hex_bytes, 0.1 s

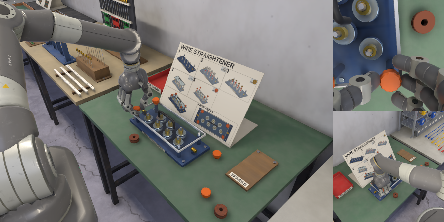R -146 632 881, 0 100 0, -86 0 -51, 27, tips 0 -24 176, 30 14 176, 0 27 178, -30 16 176. Base. Camera 725, -2 60 80, 100 4 0

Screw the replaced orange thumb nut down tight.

80A80980C80080278DCDC8007F180180081780080080F801800811801800800800
